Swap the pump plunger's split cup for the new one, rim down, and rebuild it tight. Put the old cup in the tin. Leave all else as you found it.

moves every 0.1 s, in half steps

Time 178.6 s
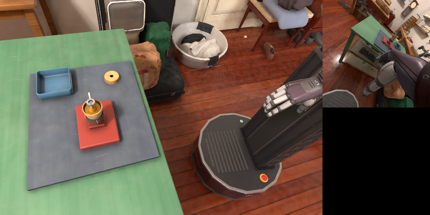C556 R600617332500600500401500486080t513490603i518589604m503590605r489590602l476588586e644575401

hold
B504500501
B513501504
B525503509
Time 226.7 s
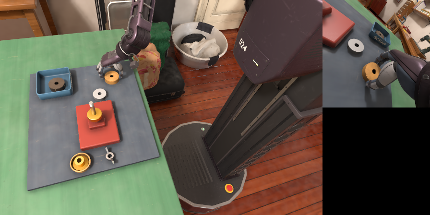C556 R469656388500600500400500498049t513508605i520570605m505570605r492534555l482533549e506572441

Rt501515499i499493500m500494499
Ri499492500m500492499l501500498
Rt500514498i500491499r500500498l501500498
Rr500500498
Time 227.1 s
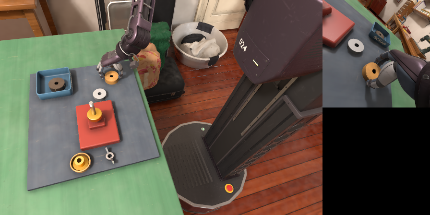C556 R469656388500600500400500498046t513510605i520568605m505568605r492534552l483533547e506572441

Rr500500498l500500498
hold
R500500500t501514499r500500498l500500498
hold
hold
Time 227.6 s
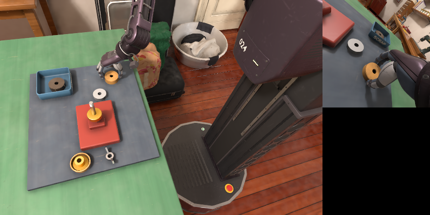C556 R469656388500600500400500498045t512510605i520568605m505568605r492534549l483533544e506572441

R502500498t502514499r499501499l500501499
hold
hold
R502478498
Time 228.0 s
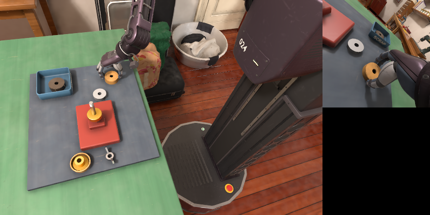C556 R469656388500600500400500498045t513510605i520568605m505568605r491534548l482534544e506572441

R502452498r500501499l500501499e505470513
R500422496
R499404490
R499400474
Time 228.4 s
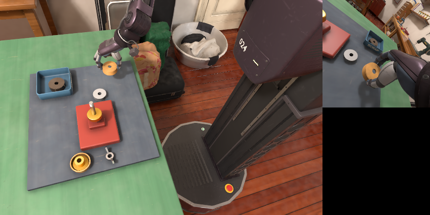C556 R469642387500600499400500498045t513510605i520568605m505568605r492535547l482535543e508565445

R497402456
R495414436e466460467
R493430418e454462445
R492448404e443466422
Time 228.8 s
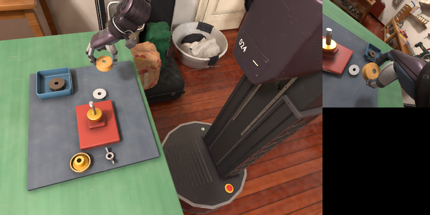C556 R468624375500600499400500498045t513510605i520568605m505568605r492535547l482535543e502557439

R491464396e441462404
R490478390e443452385
R492490388e453460378
R492494390e465464379
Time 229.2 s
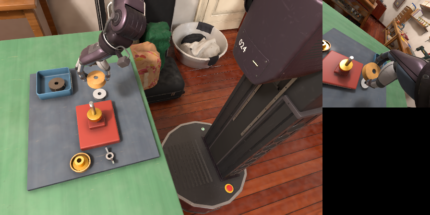C556 R465620354500600500400500498045t513510605i520568605m505568605r492535547l482535543e491549417

R491498398e476480390
R494504422
R498510448
R501508474
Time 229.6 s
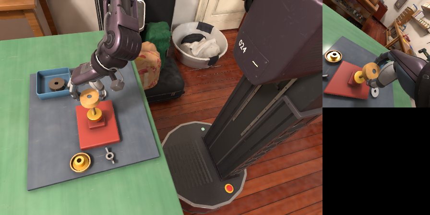C556 R463620338500600500400500499045t513510605i520568605m505568605r492535547l482535543e487547400

R501504490
hold
hold
hold
R504512500
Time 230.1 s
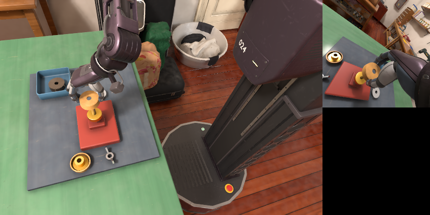C556 R463621337500600500400500498045t513510605i520568605m505568605r492535547l482535543e487548399

R504526502
R504526500
R502518500
R502514500
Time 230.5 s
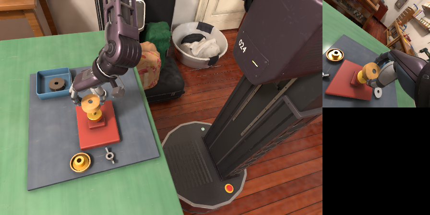C556 R463625337500600500400500498045t513510605i520568605m505568605r492535547l482535543e487551398

R502512500
hold
hold
hold
